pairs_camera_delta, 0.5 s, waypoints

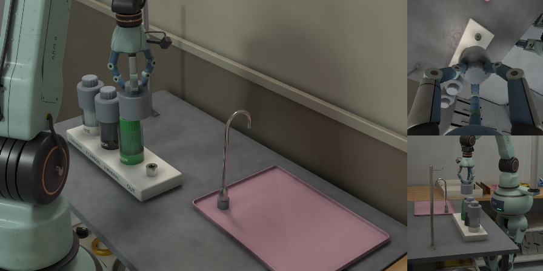R -168 -124 1344, 1 88 48, -77 31 -55, 38, tips 0 -27 146, 23 14 146, -23 13 146. Base. Camera 1647, 0 -87 -49

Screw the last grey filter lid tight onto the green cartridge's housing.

position x=-29 y=-19 z=+45 rotation rx=+0.3 ry=-10.8 rz=-5.7 grip=-15 thumb thumb_x=+0 thumb_y=+16 thumb_z=-6 index index_x=-19 index_y=-12 index_z=-10 middle middle_x=+19 middle_y=-12 middle_z=-9 | base forward=+0 left=+0 turn_left=+0.0
